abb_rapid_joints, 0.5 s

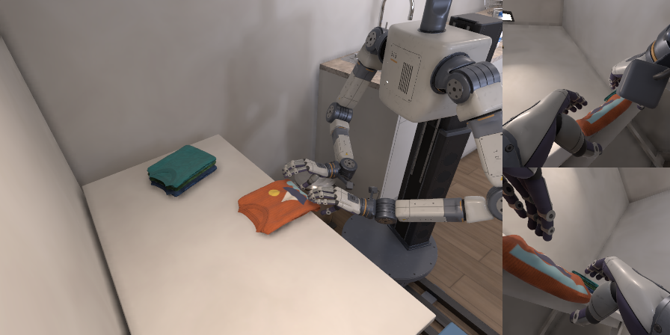R joints 21 12 -78 85 -78 -77 103, 518 20 793, 87 -5 -48, 48 -3 88, 81, tips 15 -1 124, 21 94 126, 4 95 125, -13 96 122, -28 97 106. L joints -9 41 -37 102 53 31 -25, 473 157 790, 79 -37 -49, -44 21 -87, 81, tips 15 0 124, 21 -96 126, 4 -96 125, -12 -96 122, -27 -94 107. Torso joints 687. Base. Camera 829 910 1567, -14 -79 -59, -97 23 -8
T_ROB_R: MoveAbsJ [20.9,11.9,-77.6,85.0,-77.7,-77.2,103.2], vmax, fine, tool0;
T_ROB_R: g_MoveTo 80.7;
T_ROB_R: Set_thumb [14.9,-1.0,124.4];
T_ROB_R: Set_index [21.0,94.5,125.9];
T_ROB_R: Set_middle [4.1,95.0,125.4];
T_ROB_R: Set_ring [-12.9,96.3,122.1];
T_ROB_R: Set_little [-28.1,97.0,106.1];
T_ROB_L: MoveAbsJ [-9.0,41.2,-37.3,102.0,53.2,31.3,-24.7], vmax, fine, tool0;
T_ROB_L: g_MoveTo 81.0;
T_ROB_L: Set_thumb [14.8,-0.1,124.3];
T_ROB_L: Set_index [21.0,-96.1,125.6];
T_ROB_L: Set_middle [3.9,-96.2,125.1];
T_ROB_L: Set_ring [-12.4,-96.1,121.6];
T_ROB_L: Set_little [-27.4,-94.1,107.4];
Set_torso [686.6];
Set_base [0.0,0.0,0.0];

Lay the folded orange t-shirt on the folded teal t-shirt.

T_ROB_R: MoveAbsJ [23.5,9.2,-78.9,74.5,-84.7,-78.9,112.4], vmax, fine, tool0;
T_ROB_R: g_MoveTo 61.8;
T_ROB_R: Set_thumb [15.0,8.8,124.3];
T_ROB_R: Set_index [20.9,86.0,125.9];
T_ROB_R: Set_middle [4.2,84.7,125.4];
T_ROB_R: Set_ring [-12.8,83.7,121.5];
T_ROB_R: Set_little [-27.9,85.1,109.2];
T_ROB_L: MoveAbsJ [-2.5,37.7,-42.6,92.7,46.7,41.5,-18.0], vmax, fine, tool0;
T_ROB_L: g_MoveTo 61.5;
T_ROB_L: Set_thumb [14.9,-10.4,124.2];
T_ROB_L: Set_index [20.9,-84.4,125.6];
T_ROB_L: Set_middle [3.9,-86.0,125.1];
T_ROB_L: Set_ring [-12.4,-86.3,121.5];
T_ROB_L: Set_little [-27.2,-85.6,109.0];
Set_base [0.0,0.1,0.0];
